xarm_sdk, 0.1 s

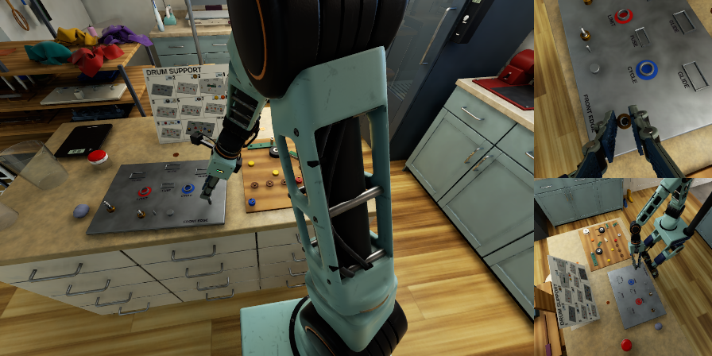R 440 246 87, 7 46 -88, 99 -15 0, 21. Base. Camera -2 123 611, 66 -10 -74, -15 -99 0
arm.set_servo_cartesian([439.9, 246.5, 87.2, -179.8, -27.9, 81.5])
arm.set_gripper_position(129)
base.move(0.0, 0.0, 0.0)

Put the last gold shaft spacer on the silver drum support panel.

arm.set_servo_cartesian([439.8, 245.5, 82.2, -179.8, -27.8, 81.5])
arm.set_gripper_position(94)
